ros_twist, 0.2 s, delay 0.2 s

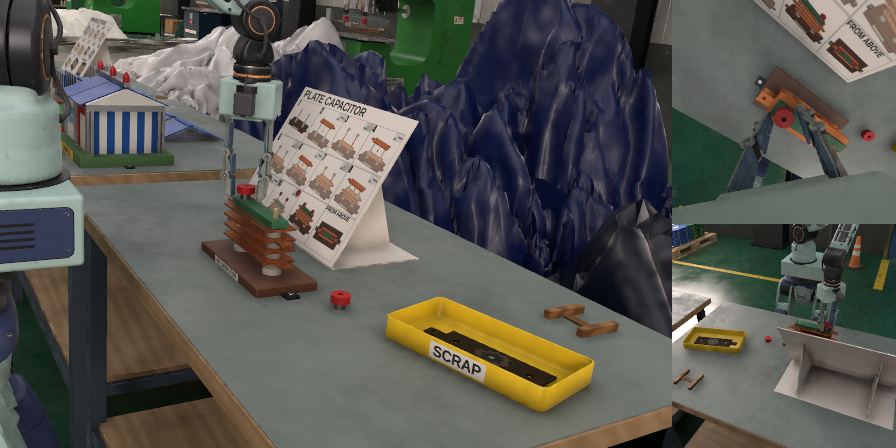R 450 260 134, 1 0 -100, 78 -62 0, 43. Base. Camera -69 -895 457, 50 82 -29, 86 -50 9

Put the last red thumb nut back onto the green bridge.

twist: {linear: {x: 0.032, y: -0.048, z: 0.101}, angular: {x: 0.00, y: 0.00, z: 1.30}}
gripper: {position: 0.043}
cmd_vel: {linear: {x: 0.000, y: 0.000}, angular: {z: 0.00}}
